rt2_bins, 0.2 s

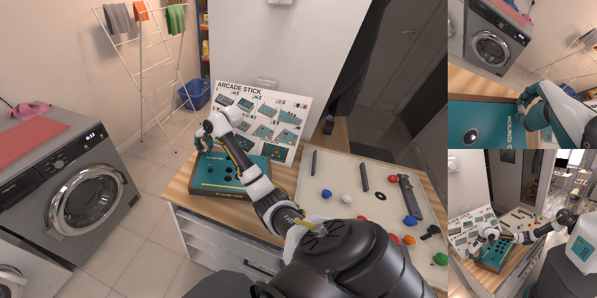R 552 -341 75, -1 1 -100, 95 30 -1, 13, tips 14 34 124, 24 62 125, 6 62 125, -10 40 63, -21 39 57. Base. Head -38 42. Camera 71 -57 610, 57 -45 -69, -61 -79 1

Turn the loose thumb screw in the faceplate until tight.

0 128 129 128 127 128 52 255 128 129 128 128 127 128 128 128 128 128 128 127 128 128 127 128 128 128 128 128
